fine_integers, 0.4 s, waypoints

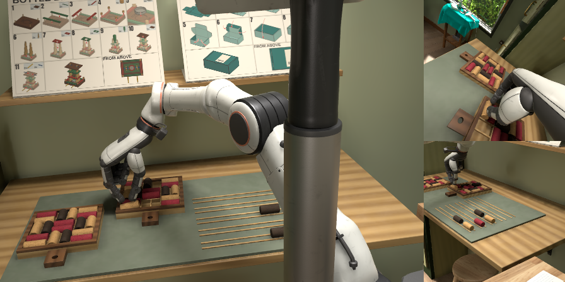R 693 314 67, 0 -1 -100, 16 99 -1, 0, tips 22 51 176, 22 82 178, 9 62 106, -14 57 94, -30 56 85. Base. Camera -401 340 629, 90 -23 -36, -27 -96 -6
69349,31433,6706,2569,31298,-81,0,2180,5119,17618,2250,8189,17802,876,6160,10568,-1411,5696,9379,-3044,5552,8494,0,0,0

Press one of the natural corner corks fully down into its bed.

69233,30771,6310,2563,31296,-65,9,2161,5053,17637,2217,8224,17807,850,6178,10597,-1414,5698,9382,-2995,5550,8513,-1,9,1
